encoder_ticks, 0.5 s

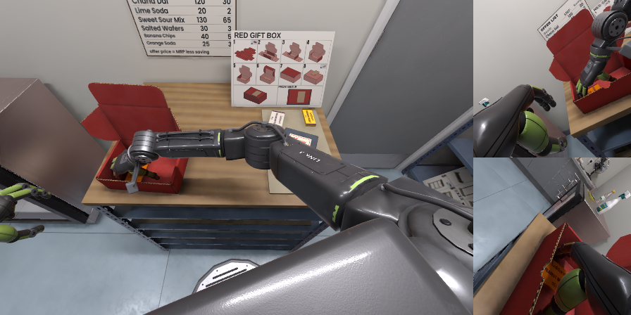R joints 65 -4 -86 64 53 -46 4, 512 183 872, 17 -5 -98, 39 92 2, 96, tips 15 -16 120, 21 110 122, 4 111 123, -12 123 112, -28 108 100. L joints -51 61 43 136 55 -34 16, 382 345 1016, 41 -11 -91, -88 23 -42, 57, tips 15 -11 125, 23 -83 126, 6 -83 125, -10 -40 66, -21 -39 59. Torso joints 475. Base. Head -20 54. Camera 91 -21 1434, 55 -20 -81, -34 -94 0
2790,2002,1071,2779,2647,1521,2091,96,15,-16,120,21,110,122,4,111,123,-12,123,112,-28,108,100,1468,2738,2537,3601,2668,1657,2235,57,15,-11,125,23,-83,126,6,-83,125,-10,-40,66,-21,-39,59,475,0,0,2048,1825,2662

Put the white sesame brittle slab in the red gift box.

2872,2022,1070,2847,2700,1468,2130,96,15,-16,121,22,110,122,4,111,123,-13,111,120,-28,108,100,1468,2739,2539,3601,2670,1656,2235,57,15,-12,124,23,-83,126,6,-83,125,-10,-40,66,-22,-40,58,474,0,0,2048,1825,2662
